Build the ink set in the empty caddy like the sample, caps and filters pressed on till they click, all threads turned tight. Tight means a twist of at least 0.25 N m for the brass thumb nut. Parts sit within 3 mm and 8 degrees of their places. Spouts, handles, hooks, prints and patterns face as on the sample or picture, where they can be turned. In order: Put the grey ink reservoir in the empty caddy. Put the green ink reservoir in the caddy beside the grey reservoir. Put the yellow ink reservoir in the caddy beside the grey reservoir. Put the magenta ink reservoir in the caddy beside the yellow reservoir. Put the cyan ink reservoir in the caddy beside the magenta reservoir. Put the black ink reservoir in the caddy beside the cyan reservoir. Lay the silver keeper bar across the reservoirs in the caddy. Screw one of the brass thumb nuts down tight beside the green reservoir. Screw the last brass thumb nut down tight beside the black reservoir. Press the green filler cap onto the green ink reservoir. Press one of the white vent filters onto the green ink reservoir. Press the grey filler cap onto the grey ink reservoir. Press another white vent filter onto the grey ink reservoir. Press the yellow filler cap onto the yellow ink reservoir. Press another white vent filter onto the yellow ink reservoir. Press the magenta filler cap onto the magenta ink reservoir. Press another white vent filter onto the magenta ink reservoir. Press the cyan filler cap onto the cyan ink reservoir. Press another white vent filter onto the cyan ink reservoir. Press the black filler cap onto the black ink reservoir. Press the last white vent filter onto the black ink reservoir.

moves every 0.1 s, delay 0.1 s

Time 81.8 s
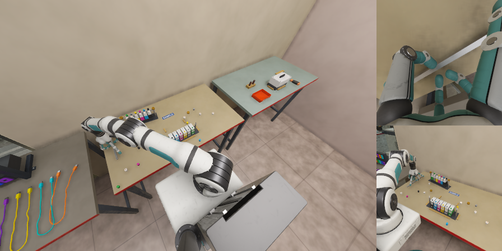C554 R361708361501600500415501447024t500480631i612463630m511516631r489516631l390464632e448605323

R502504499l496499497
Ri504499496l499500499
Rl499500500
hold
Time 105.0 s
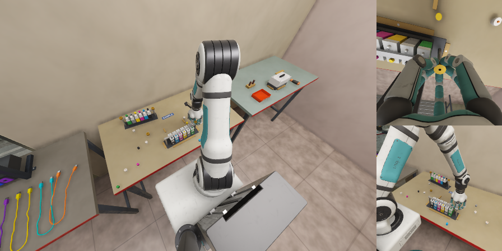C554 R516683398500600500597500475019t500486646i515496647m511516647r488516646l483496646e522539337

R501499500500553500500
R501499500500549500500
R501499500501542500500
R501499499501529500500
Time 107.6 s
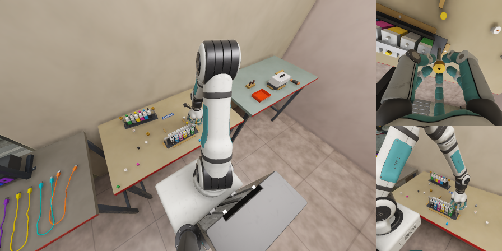C554 R516684397500600500598500518033t500476646i523492646m514520646r486520646l477493646e522539337

R500499499500448500500
R501499499500447500500
R501499499500447500500
R501499499500447500500
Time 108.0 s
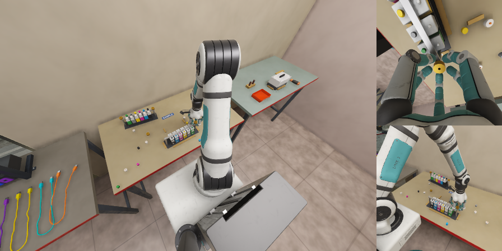C554 R516683397500600500565500576033t500476646i523492646m514520646r486520646l477493646e522539337

R500499500499447500500
R500499500499448500500
R501500499500448500500
R501500498500448500500
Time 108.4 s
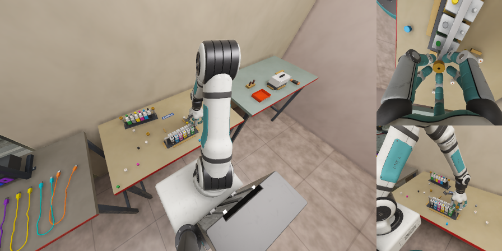C554 R516683398500600499492501600033t500476646i523492646m514520646r486520646l477493646e522539337

R501499499500448500500
R500499500500449500500
R500499499500449500500
R501499499500448500500
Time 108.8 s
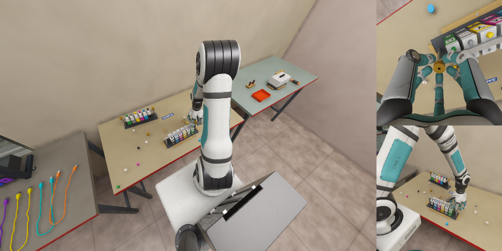C554 R516683398501600500425501566033t500476646i523492646m514520646r486520646l477493646e522539337

R501499499500448500500
R501499499500448500500
R500499499500448500500
R500499499500449500500
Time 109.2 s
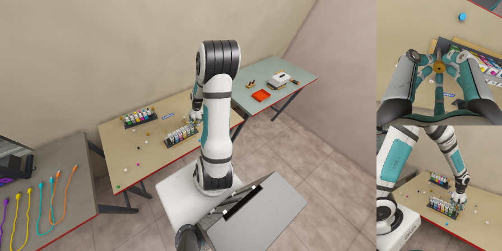C554 R516683397501600500400501495033t500476646i523492646m514520646r486520646l477493646e522539337

R501499499500449500500
R501500499500448501500
R501500499500448501500
R501499499500451500500
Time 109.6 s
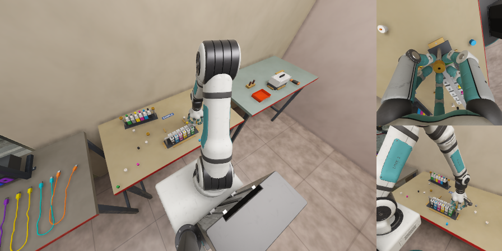C554 R516683397500600500432500427033t500476646i523492646m514520646r486520646l477493646e522539337

R500499499500456500500
R500499499500469500500
R501499499500486500500
hold
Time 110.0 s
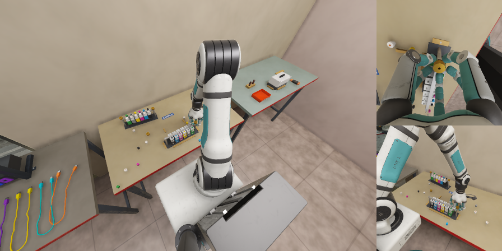C554 R516683397500600500490500400033t500476646i523492646m514520646r486520646l477493646e522539337

hold
hold
Rt500503500i498501500m498498500r501498500l503501500
Rt500504500i496501500m498496500r502497500l504501500
R500499500501501500500t500504500m498496500r502497500l504501500
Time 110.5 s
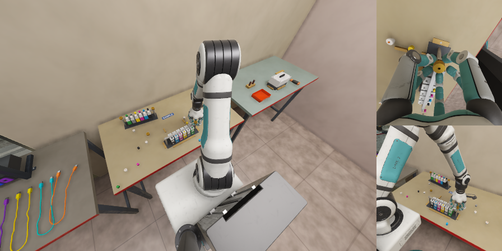C554 R516683397500600500491500400029t500478646i521493646m513518646r487519646l479493646e522539337

R500499500501504500500t500504500i496502500m497496500r502497500l504501500
R501499499500516500500t500504500i496502500m497496500r502497500l504501500
R501500499500530500500t500504500i496502500m500501500r502497500l504501500
R500500499500541500500t500499500i498501500m500501499r502496500l500500499
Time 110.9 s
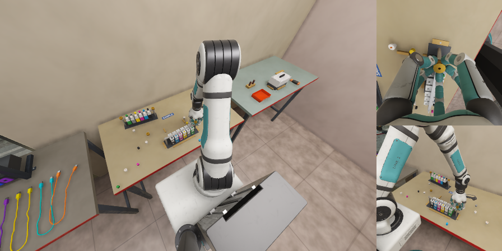C554 R516683398500600500474500403023t500481647i518494647m512516647r488516647l482494647e522539337

R500500499500548500500t500504498i495502497m495494496r503495497l506502497
R501500499500551500500t500510494i486505491m489485491r508488492l514505492
R501500499500552500500t500517490i478508485m485480486r512482486l522507486
R501499499500552500500t500517490i478508485m486480486r512482486l522507486
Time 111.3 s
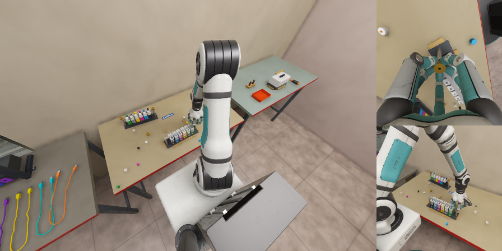C554 R516684398500600500412500452020t500482646i517494646m511515646r490515646l484495646e522539337

R500499499500552500500
R500499499501552500500
R500499499501551500500
R500499499500551500500
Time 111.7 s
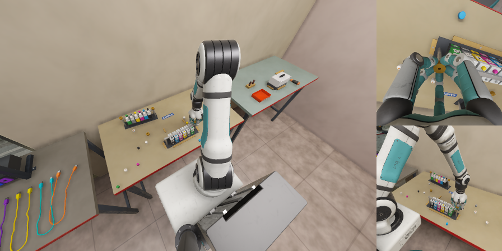C554 R516684398501600500402501518019t500482646i517494646m510515646r490514645l484494646e522539337

R500499499500552500500
R500499499500552500500m488480487
R500499499500552500500
R500499499500553500500
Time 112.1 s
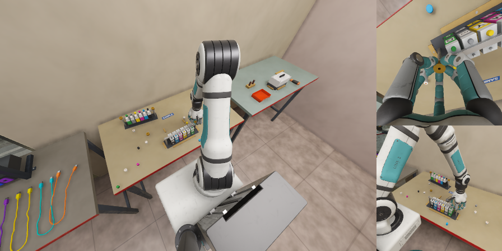C554 R516684398501600499442501581019t500482646i517494646m510515646r490514645l484494646e522539337

R500499499501554500500
R500499499501554500500i478507486m489479486r511482488
R500499499500554500500
R500499499500554500500
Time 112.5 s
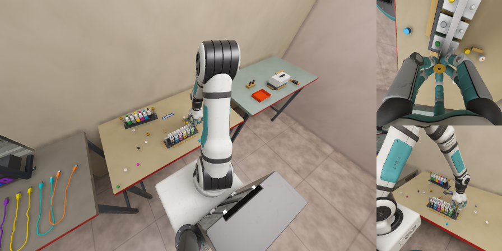C554 R516684398500600499527500596019t500482646i516494646m510515646r490514645l484494646e522539337

R500499499500554500500
R500499499501554500500
R501499499501555500500
R501499500500554500500
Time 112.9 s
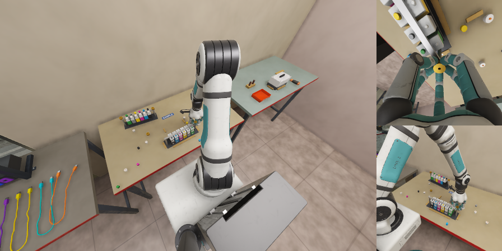C554 R516684397500600500583500555019t500482646i516494646m511515646r490514646l484494646e522539337

R501499500500552501500
R501499500500552500500
R501499499500552500500
R501499499500551500500
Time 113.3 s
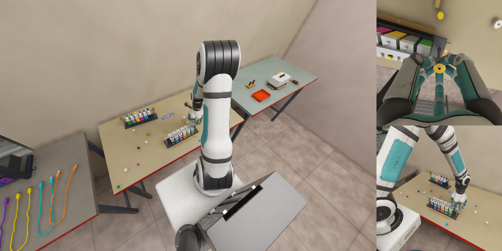C554 R516684398500600500598500480019t500482646i516494646m511514646r490514646l484494646e522539337

R501499499500551500500m489479486r510482487
R501499499500552500500
R501499499500548500500
R501499499500541500500
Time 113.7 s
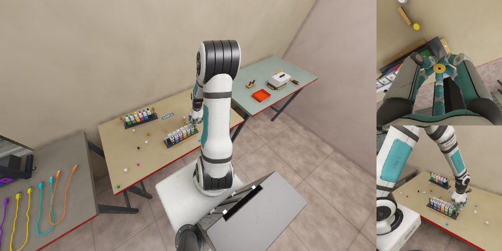C554 R516684397499600500557500418019t500482646i516494646m511514646r490514645l484494646e523539337

R501499499500526500500
R501499499500510500500
R501499499500502500500
hold
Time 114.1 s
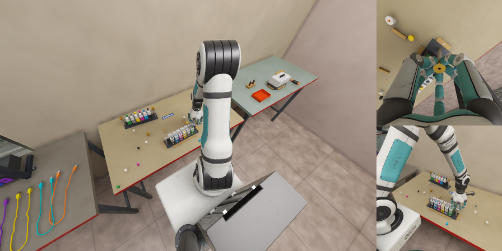C554 R516684397500600500529500404019t500482646i516494646m511514646r490514645l484494646e523539337

Rt500514492i481507488m490482488r508484489l518506489
Rt500506497i492503496m496492496r503493496l508503496
R501499499500499500500t500499500i500500501m500500501r500501500l500501500
Ri501500500m501500500l499500500
R501499499500499500500m501500500r500501500
R501500500500499500500t500500499i501500499m501500499l500500499
